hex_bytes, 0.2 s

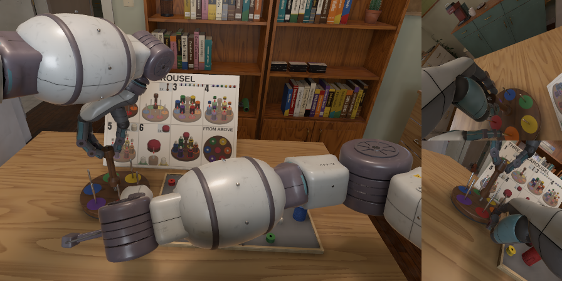R -158 522 476, -4 96 27, -9 -27 96, 0, tips 44 96 117, 40 138 149, 8 50 80. L -245 372 592, 0 100 0, 93 0 36, 20, tips 22 -38 153, 34 -78 155, 8 -79 154. Camera 530, 1 50 86, 100 -3 0

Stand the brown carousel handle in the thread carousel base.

800800800800800800FFF8008008007FE7EA804800800800800800800800800800F3A800800800800800800800800800
